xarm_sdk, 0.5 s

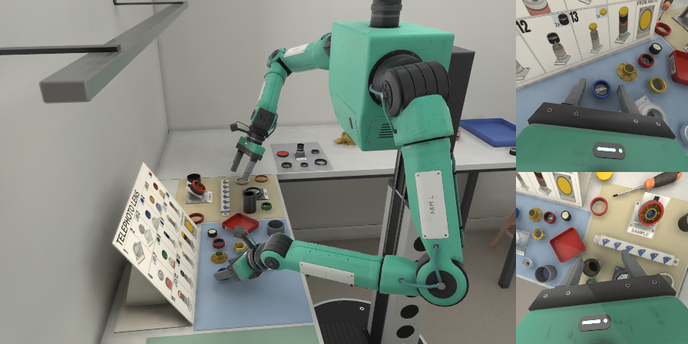R 430 -231 144, 44 21 -87, 43 -90 0, 73. L 495 153 33, 64 -48 -60, -60 -80 -1, 60. Base. Camera 482 1045 776, -8 -89 -44, -100 10 -1
right.set_servo_cartesian([429.9, -230.9, 143.6, -179.7, -29.5, 25.2])
right.set_gripper_position(562)
left.set_servo_cartesian([494.9, 153.1, 32.5, -179.4, -53.2, -37.6])
left.set_gripper_position(461)
base.move(0.0, 0.0, 0.0)

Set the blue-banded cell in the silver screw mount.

right.set_servo_cartesian([430.4, -230.9, 143.6, -179.7, -29.5, 25.1])
left.set_servo_cartesian([498.8, 149.5, 20.9, -180.2, -53.0, -37.0])
base.move(0.1, -0.1, 0.0)
